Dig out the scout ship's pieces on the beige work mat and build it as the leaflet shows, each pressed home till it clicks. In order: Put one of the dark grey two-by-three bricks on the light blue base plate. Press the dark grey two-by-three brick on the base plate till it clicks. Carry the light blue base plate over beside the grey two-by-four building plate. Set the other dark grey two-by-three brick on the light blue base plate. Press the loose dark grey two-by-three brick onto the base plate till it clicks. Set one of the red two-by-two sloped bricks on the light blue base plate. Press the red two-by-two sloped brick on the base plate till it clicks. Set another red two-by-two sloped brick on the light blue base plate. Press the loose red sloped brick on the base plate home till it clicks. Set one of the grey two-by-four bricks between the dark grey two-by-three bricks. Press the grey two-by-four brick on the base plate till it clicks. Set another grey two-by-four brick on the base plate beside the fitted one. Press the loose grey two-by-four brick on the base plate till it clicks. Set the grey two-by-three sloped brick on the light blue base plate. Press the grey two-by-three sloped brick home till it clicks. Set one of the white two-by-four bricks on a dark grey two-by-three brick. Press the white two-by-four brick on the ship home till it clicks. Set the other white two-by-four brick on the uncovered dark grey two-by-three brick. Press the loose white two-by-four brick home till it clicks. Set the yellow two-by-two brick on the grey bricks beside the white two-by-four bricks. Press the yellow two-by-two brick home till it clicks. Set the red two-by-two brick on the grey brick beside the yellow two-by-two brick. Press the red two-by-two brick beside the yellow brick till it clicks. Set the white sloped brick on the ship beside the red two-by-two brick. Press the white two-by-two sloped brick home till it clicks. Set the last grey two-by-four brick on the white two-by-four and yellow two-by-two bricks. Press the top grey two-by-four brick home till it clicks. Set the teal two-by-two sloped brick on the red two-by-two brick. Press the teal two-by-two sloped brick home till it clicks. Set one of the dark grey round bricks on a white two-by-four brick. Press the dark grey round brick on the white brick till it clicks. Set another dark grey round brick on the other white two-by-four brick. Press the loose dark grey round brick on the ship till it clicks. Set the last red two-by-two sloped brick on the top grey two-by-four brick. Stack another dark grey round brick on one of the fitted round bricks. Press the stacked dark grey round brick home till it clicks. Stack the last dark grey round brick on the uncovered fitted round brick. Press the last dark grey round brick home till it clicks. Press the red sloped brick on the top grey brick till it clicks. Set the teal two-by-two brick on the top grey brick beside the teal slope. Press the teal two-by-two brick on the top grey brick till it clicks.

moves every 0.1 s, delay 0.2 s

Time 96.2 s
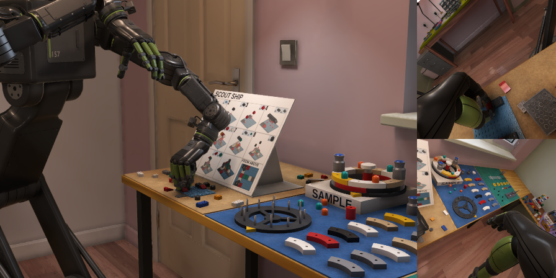C510 R459516581500600500588500453096t515488623i521606624m504606625r487607622l472604602e381498550 L483599620499600500581500558003t514466624i516441625m507455562r490458556l478459551e469518688

hold
hold
Lt502489497i502510497r500499500
L498499502t501496499i501504499
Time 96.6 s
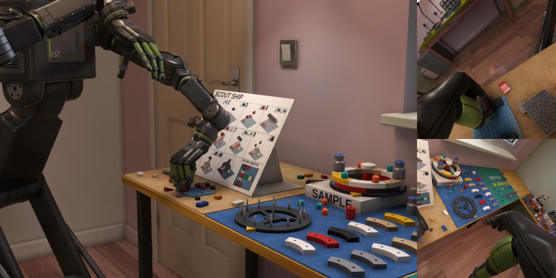C510 R459516581500600500588500453096t515488623i521606624m504606625r487607622l472604602e381498550 L482600620499600500581500558003t514466624i516441625m507455562r490458556l478459551e470518688

Lt500501500i500499500r500501500
L499499502t500503500i499497500r500501500
L499497502t500503500i499497500
L499495502
L500492502499500499500t500502500
